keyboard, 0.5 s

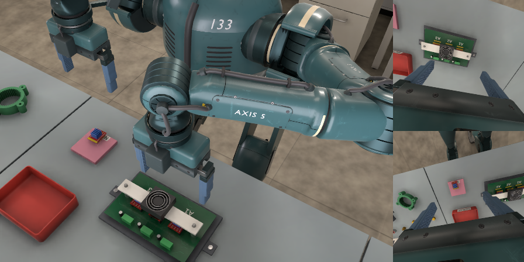R -221 521 618, 0 100 0, 84 0 -54, 110. L -39 548 378, 0 100 0, 84 0 -54, 110. Base. Camera 733, 0 75 67, 100 0 0

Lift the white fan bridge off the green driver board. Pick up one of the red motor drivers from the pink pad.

R> a2 f15 x40 L> a6 f12 w5 x40
